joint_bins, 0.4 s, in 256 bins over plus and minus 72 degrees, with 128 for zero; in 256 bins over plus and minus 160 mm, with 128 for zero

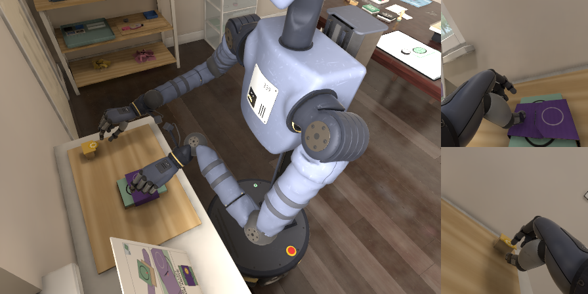R joints -4 43 -15 107 1 -14 39, 564 -280 64, 65 15 -75, 73 17 66, 9, tips 15 30 125, 15 63 125, 6 44 74, -10 40 66, -22 39 59. L joints 22 6 -67 106 -45 -94 91, 487 -21 74, 56 -6 -82, -75 -45 -48, 25, tips 16 -19 124, 15 -74 125, 6 -43 75, -10 -40 67, -21 -39 60. Torso joints 648. Base. Camera 444 496 821, -26 -60 -76, -93 36 3

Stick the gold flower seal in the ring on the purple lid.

123 108 141 121 115 142 123 23 128 128 128 128 128 128 128 128 128 128 128 128 128 128 128 128 128 128 128 128 128 128 66 128 128 128 128 128 128 128 128 128 128 128 128 128 128 128 128 128 128 128
